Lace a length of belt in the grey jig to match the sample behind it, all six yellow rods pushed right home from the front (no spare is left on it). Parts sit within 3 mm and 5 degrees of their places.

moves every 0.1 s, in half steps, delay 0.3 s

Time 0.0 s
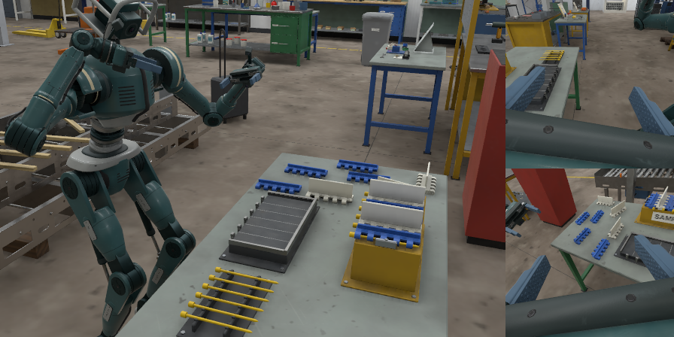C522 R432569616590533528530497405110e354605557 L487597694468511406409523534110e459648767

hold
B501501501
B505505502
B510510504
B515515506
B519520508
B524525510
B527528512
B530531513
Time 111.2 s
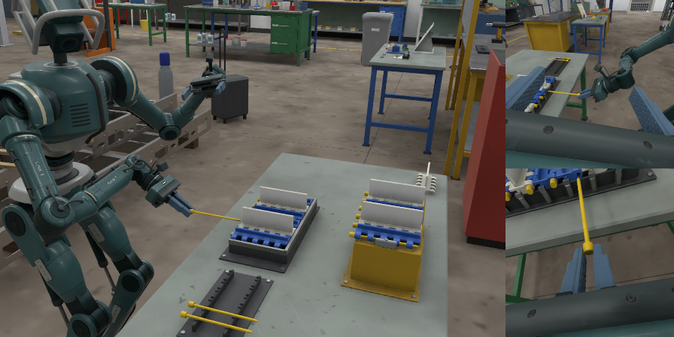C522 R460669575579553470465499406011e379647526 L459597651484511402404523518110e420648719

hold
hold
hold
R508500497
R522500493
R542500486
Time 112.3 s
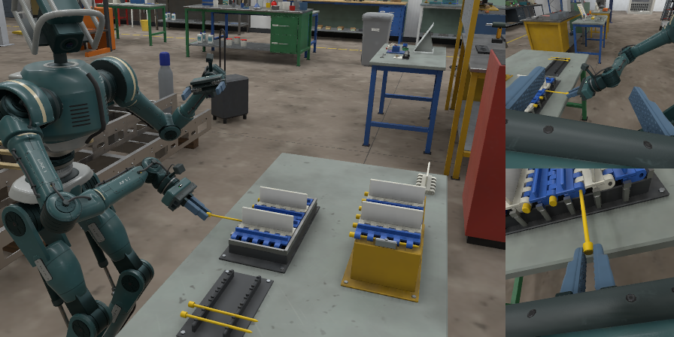C522 R475669569579553470465499406011e384644527 L459597651484511402404523518110e420648719

R558498480
R550500483501502499500
R540500485
R532500488
R521500492
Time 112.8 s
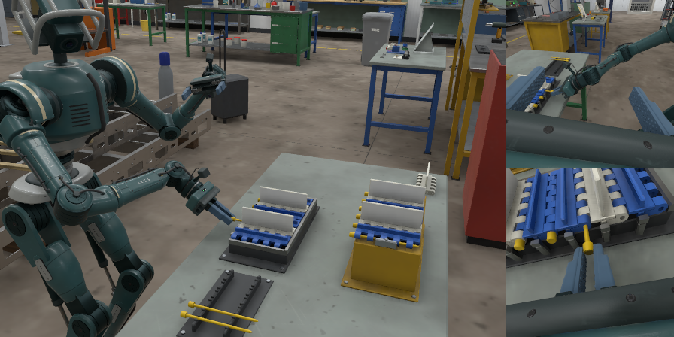C522 R491669563579553470465499406011e391640530 L459597651484511402404523518110e420648719

R511500497
R505498497
hold
R505498497499500499500
hold
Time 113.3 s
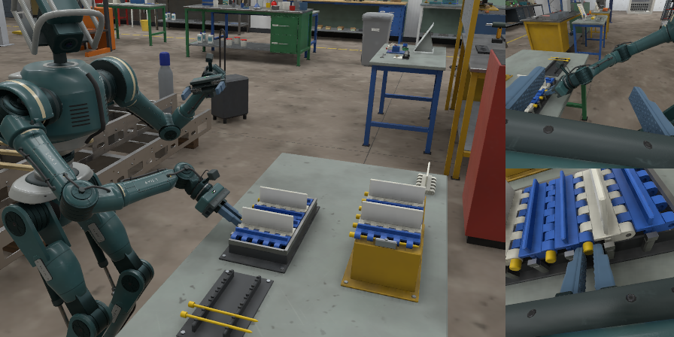C522 R496669561579553469464499407011e393639532 L459597651484511402404523518110e420648719

R506498500499500499510
R506498500499500499506
R504498498
R503498500
R501496501
R497488503
R493482502503500500500
R490472496
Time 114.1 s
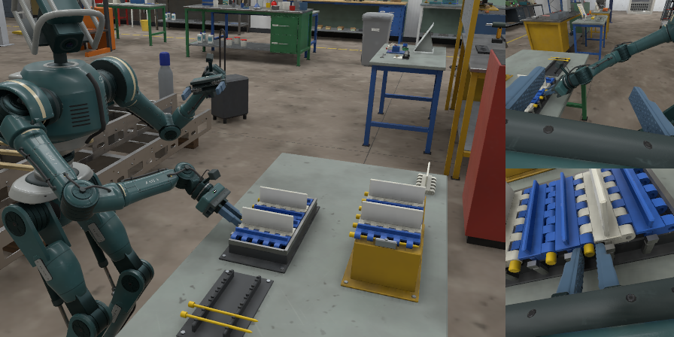C522 R496669561579553469464499407017e394638532 L459597651484511402404523518110e420648719

R486466485500500500506
R479468460
R472474435
R467480414
R466484406
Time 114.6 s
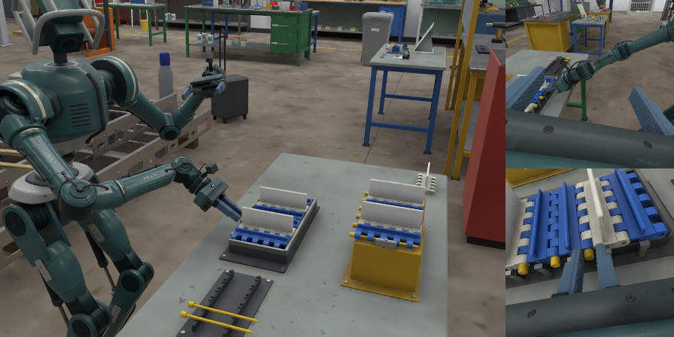C522 R494663559579553469464499407023e392636527 L459597652484511402404523518110e420648719

R466488400
R466492400
R465496399
R466496400500498500500
R466498400
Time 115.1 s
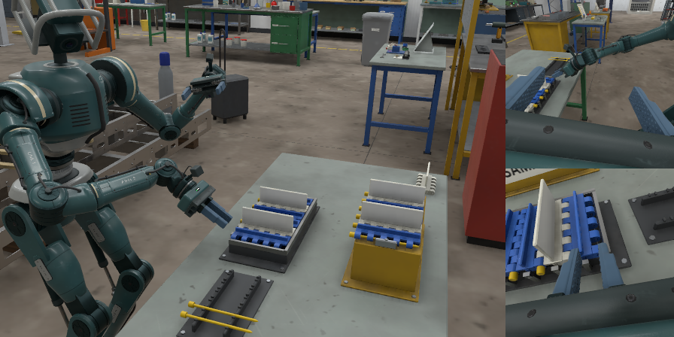C522 R485658535579553469464499407023e376631510 L459597651484511402404523518110e420648719

R466498400
R466498400
R466500400
R467502398
R468504401
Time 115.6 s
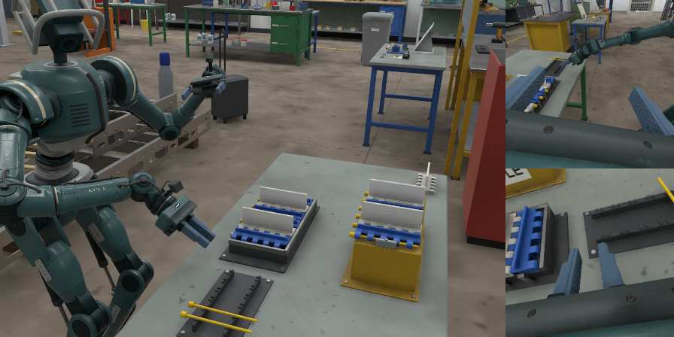C522 R476657509579553470465499406023e359623500 L459597651484511402404523518110e420648719

R471508407
R475512416
R483516432
R491518447
R498518469
